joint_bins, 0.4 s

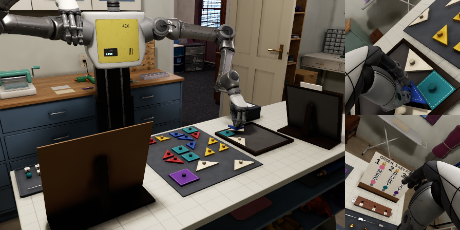R joints 72 71 -29 115 -102 102 -127, 531 -238 1318, 0 0 -100, 100 0 0, 104, tips 9 -10 133, 25 112 135, 7 113 135, -11 113 131. L joints 22 86 -67 110 15 -28 81, 524 481 881, 0 0 -100, -100 0 0, 6, tips 17 -39 134, 26 -62 135, 6 -59 135, -11 -46 60. Torso joints 825. Base. Camera 1603 -327 1423, -86 37 -35, 39 92 0

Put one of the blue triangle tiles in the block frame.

128 128 128 128 128 128 128 255 128 128 128 128 128 128 128 128 128 128 128 128 126 128 129 124 128 133 127 0 128 130 129 128 128 128 128 128 128 128 128 129 128 128 128 128
